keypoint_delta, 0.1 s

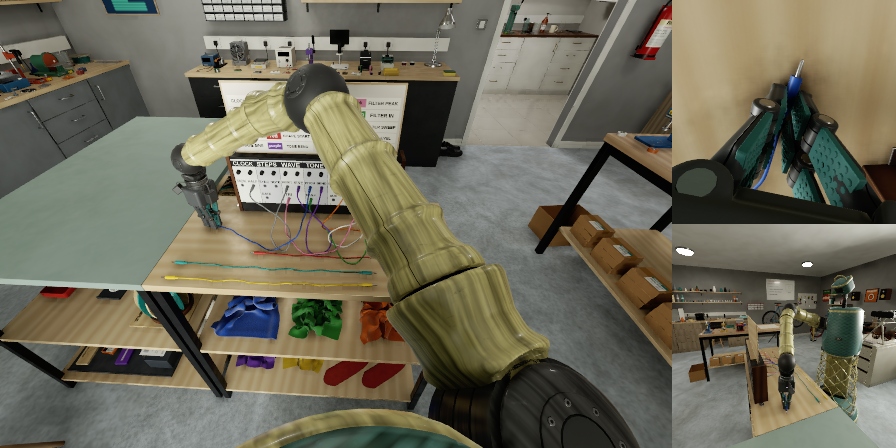R -414 604 723, 0 100 1, 39 -1 92, 8. Base. Head -37 40. Camera 622, 0 65 76, 100 0 0

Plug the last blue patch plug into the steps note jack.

R503461500501499507497499492 B500500500
